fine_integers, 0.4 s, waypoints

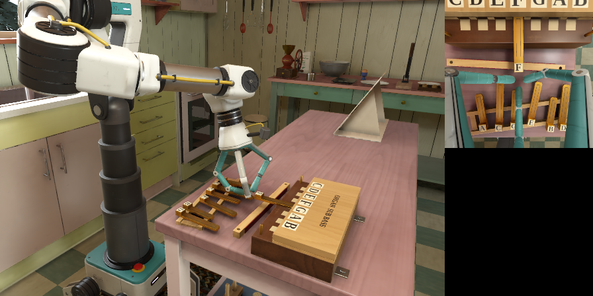R 548 -114 29, 29 -2 -96, -53 -84 -14, 18, tips 0 -15 167, 14 8 167, -13 8 168. Base. Camera 803 -779 438, -42 84 -35, 89 45 1
54783,-11414,2872,-29185,8676,-4435,1825,0,-1532,16725,1369,811,16713,-1330,764,16754,0,0,0

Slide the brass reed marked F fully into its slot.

54821,-11417,2915,-29179,8693,-4419,460,0,-956,16701,780,468,16699,-715,426,16741,-3,-8,-1
